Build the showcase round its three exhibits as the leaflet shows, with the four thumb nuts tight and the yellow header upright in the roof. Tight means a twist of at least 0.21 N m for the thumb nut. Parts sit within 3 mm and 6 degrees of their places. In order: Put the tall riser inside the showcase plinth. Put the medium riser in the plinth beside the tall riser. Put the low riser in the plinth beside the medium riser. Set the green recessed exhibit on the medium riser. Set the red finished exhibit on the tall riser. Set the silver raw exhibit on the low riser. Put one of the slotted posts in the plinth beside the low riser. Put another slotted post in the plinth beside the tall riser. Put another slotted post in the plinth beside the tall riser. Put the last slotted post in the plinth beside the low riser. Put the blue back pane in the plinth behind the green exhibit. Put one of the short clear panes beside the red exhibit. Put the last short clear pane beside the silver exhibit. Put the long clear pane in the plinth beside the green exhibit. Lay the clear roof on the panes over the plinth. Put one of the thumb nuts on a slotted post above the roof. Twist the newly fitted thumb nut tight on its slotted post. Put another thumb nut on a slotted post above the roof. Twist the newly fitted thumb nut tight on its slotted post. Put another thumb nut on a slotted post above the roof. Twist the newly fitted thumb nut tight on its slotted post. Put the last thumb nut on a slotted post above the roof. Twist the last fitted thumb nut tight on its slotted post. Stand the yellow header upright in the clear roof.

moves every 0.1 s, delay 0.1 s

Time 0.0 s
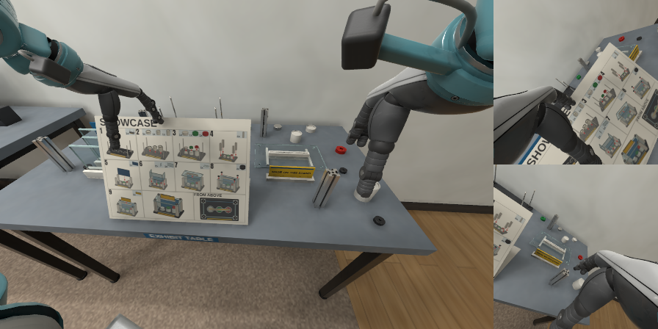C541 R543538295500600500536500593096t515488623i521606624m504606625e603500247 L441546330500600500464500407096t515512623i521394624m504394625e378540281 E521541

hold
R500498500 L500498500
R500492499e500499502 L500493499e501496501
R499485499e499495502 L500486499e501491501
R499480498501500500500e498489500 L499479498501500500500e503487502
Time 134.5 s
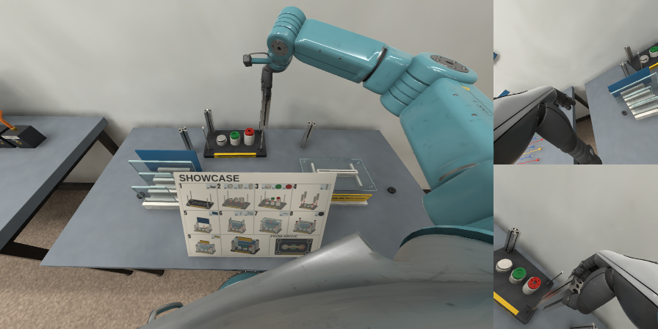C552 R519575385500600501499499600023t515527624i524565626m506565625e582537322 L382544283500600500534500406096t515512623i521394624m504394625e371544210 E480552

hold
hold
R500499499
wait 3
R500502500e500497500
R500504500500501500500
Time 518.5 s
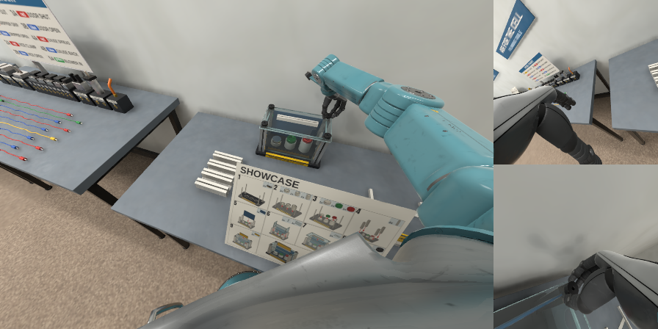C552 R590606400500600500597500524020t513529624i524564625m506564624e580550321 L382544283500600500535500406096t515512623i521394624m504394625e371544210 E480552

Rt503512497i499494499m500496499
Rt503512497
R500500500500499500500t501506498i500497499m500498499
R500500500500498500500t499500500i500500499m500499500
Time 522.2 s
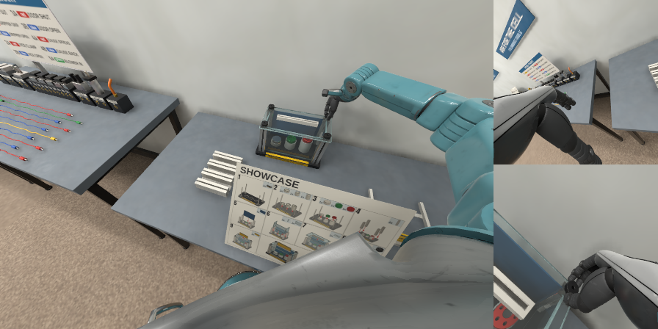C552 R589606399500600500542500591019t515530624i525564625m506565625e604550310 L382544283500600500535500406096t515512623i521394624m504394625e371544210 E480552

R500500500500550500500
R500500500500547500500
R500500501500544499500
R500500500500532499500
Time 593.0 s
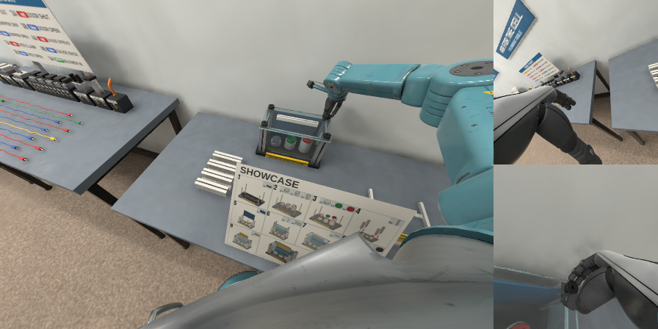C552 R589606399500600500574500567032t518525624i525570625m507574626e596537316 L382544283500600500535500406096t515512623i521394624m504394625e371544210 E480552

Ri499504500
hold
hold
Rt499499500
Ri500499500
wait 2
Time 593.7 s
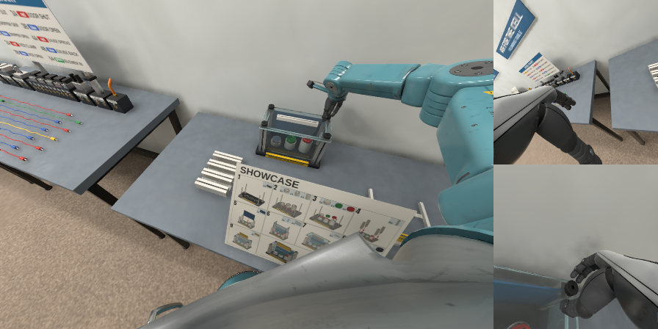C552 R589606399500600500574500567044t515518624i524576625m507577625e596537316 L382544283500600500535500406096t515512623i521394624m504394625e371544210 E480552

R500495500
R500487500
R500481500
R500479500
hold
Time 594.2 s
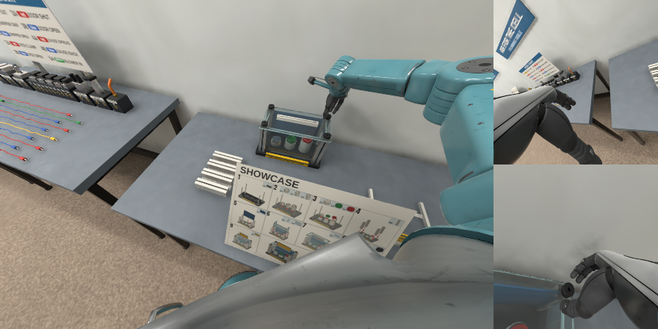C552 R589602399500600500574500567044t515518624i524576625m507577625e597535316 L382544283500600500535500406096t515512623i521394624m504394625e371544210 E480552

R500503500
R500511500
hold
hold
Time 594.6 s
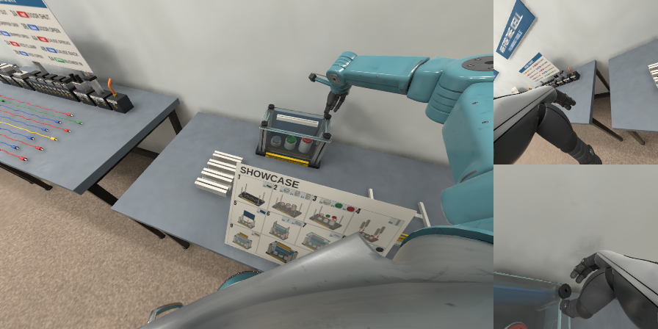C552 R589601399500600500574500567044t515518624i524576625m507577625e597535316 L382544283500600500534500406096t515512623i521394624m504394625e371544210 E480552

hold
B497499496
B491496487
B482492473
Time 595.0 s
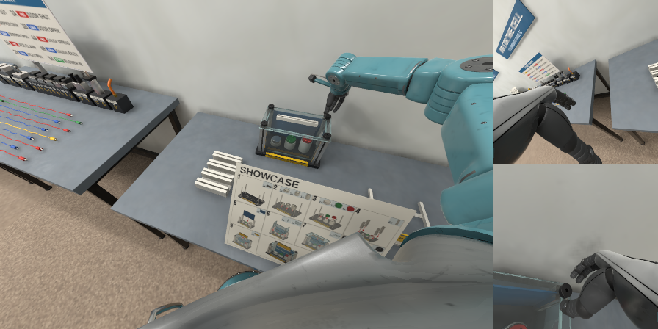C552 R589601399500600500574500567044t515518624i524576625m507577625e597535315 L382544283500600500534500406096t515512623i521394624m504394625e371544210 E480552

B473489458
B465486446
B459484437
B454482432
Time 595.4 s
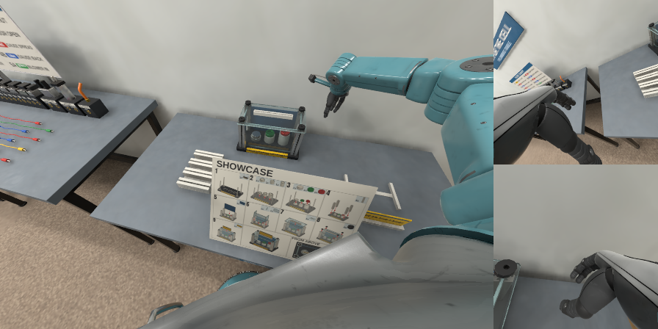C552 R589601399500600500574500567044t515518624i524576625m507577625e597535315 L382544283500600500534500406096t515512623i521394624m504394625e371544210 E480552

B452482429
B453482428
B455483431
B459484438
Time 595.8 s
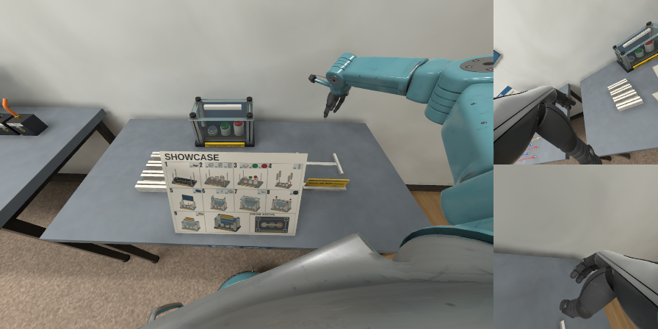C552 R589601399500600500574500567044t515518624i524576625m507577625e596535316 L382544283500600500535500406096t515512623i521394624m504394625e370544211 E480552

B466486447
B474489459
B482493472
B491497486
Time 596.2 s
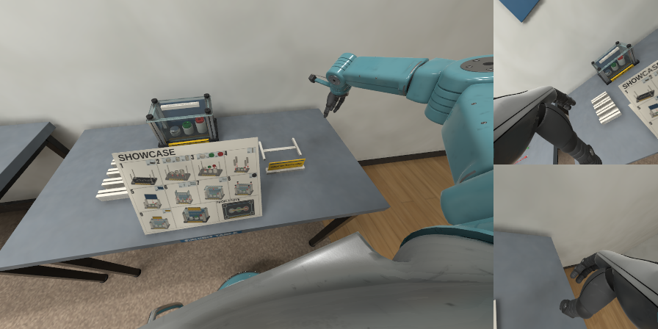C552 R589601399499600500574500567044t515518624i524576625m507577625e596535316 L382543283500600500535500406096t515512623i521394624m504394625e370544211 E480552

hold
hold
hold
hold
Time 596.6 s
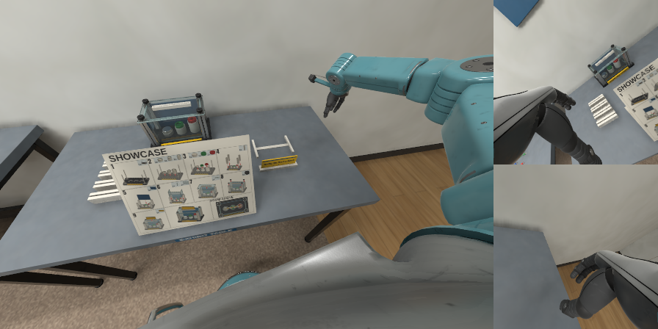C552 R589601399500600500574500567044t515518624i524576625m507577625e597535315 L382544283500600500535500406096t515512623i521394624m504394625e371544210 E480552

hold
hold
hold
R493503495500496500500
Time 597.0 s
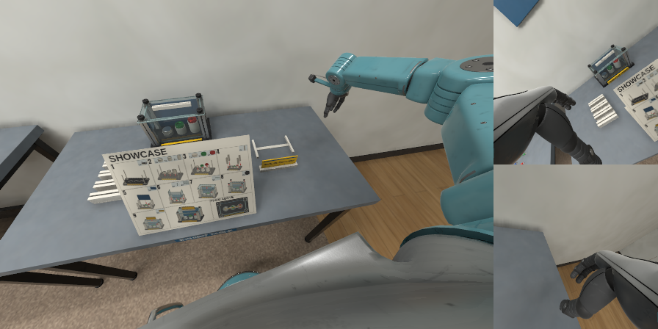C552 R589601399500600500574500567044t515518624i524576625m507577625e597535316 L382544283500600500535500406096t515512623i521394624m504394625e371544210 E480552

R486507490501492500500
R479510485501488500500
R475513482500485500500
R470514480501483500500
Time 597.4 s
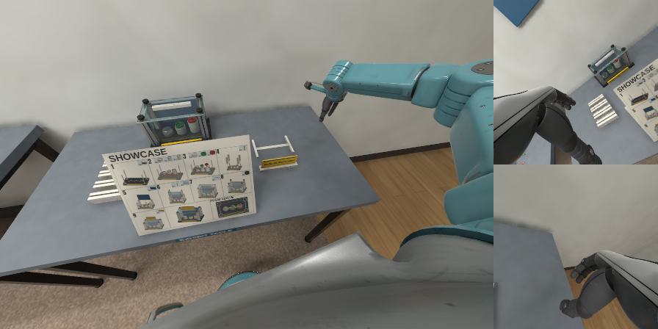C552 R581605394500600501562499578044t515518624i524576625m507577625e601536313 L382544283500600500535500406096t515512623i521394624m504394625e371544210 E480552

R468515478501482500500
R468515478501482500500e507501495
R468516478501482500500
R468515478501482500500
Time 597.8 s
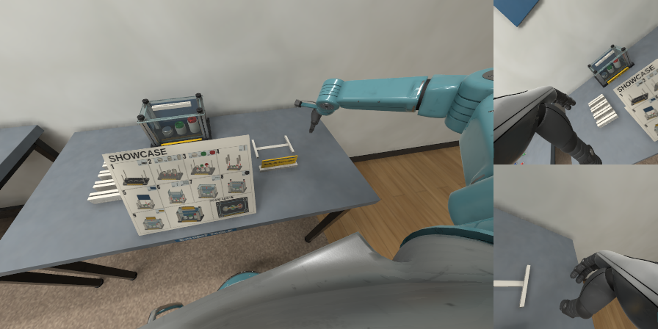C552 R569611386500600503543497590044t515518624i524576625m507577625e604537311 L382544283500600500535500406096t515512623i521394624m504394625e371544210 E480552

R469516478500482500500
R469515478500482500500
R468515478501481500500
R467515478501481500500e497504502
